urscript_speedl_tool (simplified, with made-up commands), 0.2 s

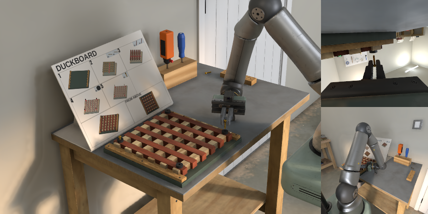R 181 819 1462, -22 10 -97, 97 0 -22, 8. Base. Camera 897, -2 46 89, 100 4 0

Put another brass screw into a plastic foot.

speedl(in_tool([0.020, 0.000, 0.002, 0.00, 0.00, 0.00]), a=5)
rq_move(255)
set_base([0.000, 0.000, 0.00])
